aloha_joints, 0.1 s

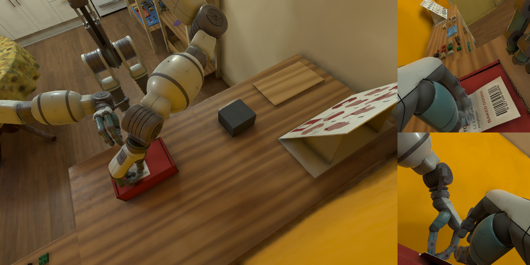R joints 28 46 -83 118 -81 -87 110, 486 -122 139, 93 -4 -38, 37 -7 92, 17, tips 22 39 153, 30 76 154, 6 77 154. L joints 60 22 -69 88 71 -59 -28, 626 -113 94, 0 0 -100, -15 99 0, 6, tips 22 -46 151, 30 -72 153, 6 -73 153. Torso joints 561. Base. Camera 952 35 688, -49 18 -85, 50 86 -11
[1.043, 0.392, -1.204, 1.538, 1.231, -1.022, -0.484, 0.05, 0.022, -0.046, 0.151, 0.030, -0.072, 0.153, 0.006, -0.073, 0.153, 0.496, 0.807, -1.455, 2.055, -1.407, -1.514, 1.914, 0.15, 0.022, 0.039, 0.153, 0.030, 0.076, 0.154, 0.006, 0.077, 0.154, 0.561, 0.000, 0.000, 0.000]

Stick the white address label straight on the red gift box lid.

[1.035, 0.390, -1.206, 1.527, 1.229, -1.012, -0.495, 0.12, 0.021, -0.041, 0.153, 0.030, -0.076, 0.154, 0.006, -0.075, 0.154, 0.481, 0.915, -1.454, 2.165, -1.415, -1.524, 1.914, 0.15, 0.022, 0.038, 0.153, 0.030, 0.076, 0.154, 0.006, 0.077, 0.154, 0.560, 0.000, 0.000, 0.000]
